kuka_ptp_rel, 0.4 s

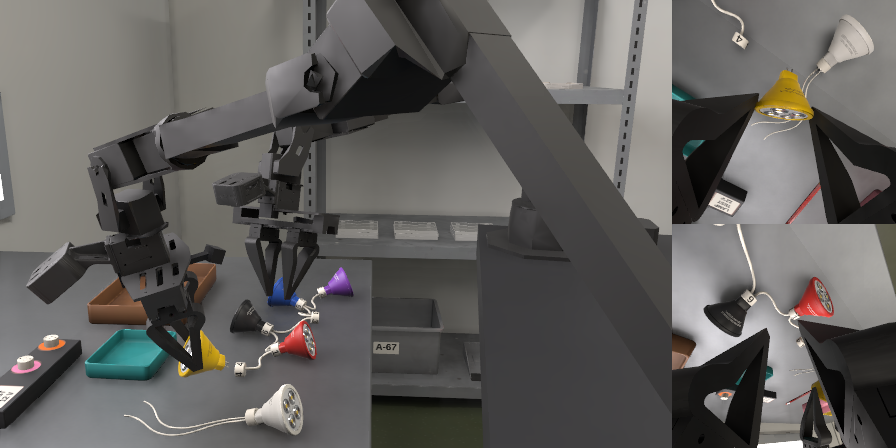R joints 48 45 55 9 67 -21, 440 -12 80, 4 25 -97, -92 40 6, 28. L joints 31 41 64 14 80 55, 478 167 75, -19 -17 -97, -47 88 -6, 48. Camera 214 706 355, 20 -95 -24, -98 -21 1

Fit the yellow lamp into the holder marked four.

R: PTP_REL {A1 3.77, A2 1.84, A3 -1.09, A4 -6.00, A5 -7.32, A6 36.87}
L: PTP_REL {A1 -1.26, A2 3.68, A3 -6.03, A4 0.53, A5 3.69, A6 3.84}
L: GRIP(38.4)
